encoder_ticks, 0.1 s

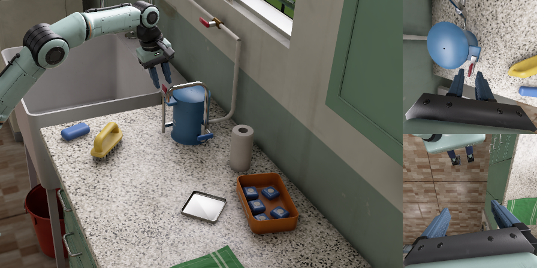R joints -65 31 -27 44 -6 115 37, 293 47 377, 0 0 -100, 0 100 0, 94. L joints 85 17 -11 57 16 73 74, -23 746 187, 5 23 -97, -17 -96 -24, 28. Torso joints 312. Camera 1282 -95 1019, -66 51 -55, 59 81 4
1307,2404,1738,2552,1975,3358,2467,94,3019,2242,1922,2701,2225,2882,2888,28,312

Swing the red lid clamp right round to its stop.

1307,2403,1738,2553,1975,3357,2466,94,3015,2249,1922,2718,2226,2856,2882,28,312
